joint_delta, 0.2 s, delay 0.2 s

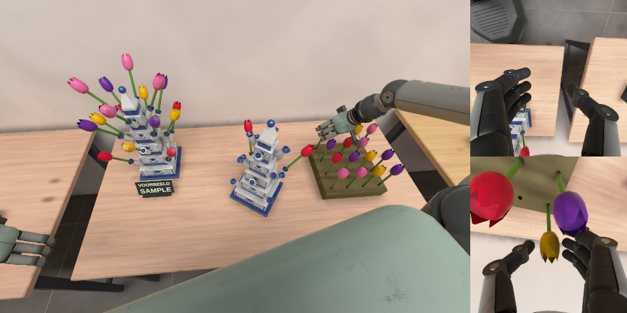R joints 77 80 -106 83 -37 2 -1, 536 -574 176, 40 5 -91, -10 99 1, 43, tips 0 -31 145, 23 30 146, 0 29 147, -23 29 147. L joints 116 84 -125 124 -81 -4 22, 367 422 276, 0 1 -100, 29 96 1, 55, tips 0 38 145, 23 -36 147, 0 -36 147, -23 -36 147. Torso joints 848. Base. Head -19 55. Camera 122 -24 824, 53 -18 -82, -32 -95 0

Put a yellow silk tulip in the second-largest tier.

R501503501505498498501476t500513500i500487500m500488500r500487500 L500500500500500500500501t500500500i500500500m500500500r500500500 B500500500
